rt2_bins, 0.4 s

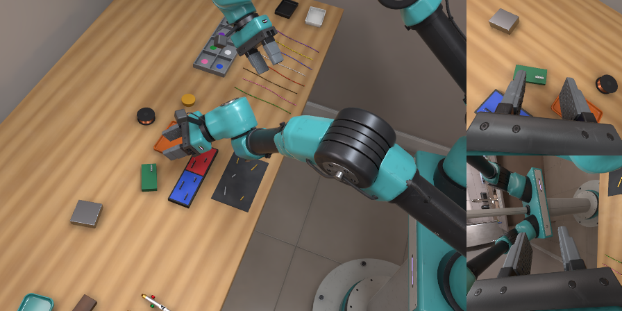R 611 -177 291, -66 54 -51, 60 -2 -80, 40. L 813 -3 118, 81 27 -53, 33 -94 1, 50. Camera 565 677 1079, 7 -58 -81, -97 -21 6

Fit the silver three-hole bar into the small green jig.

1 128 128 128 128 128 128 147 128 128 128 128 128 128 120
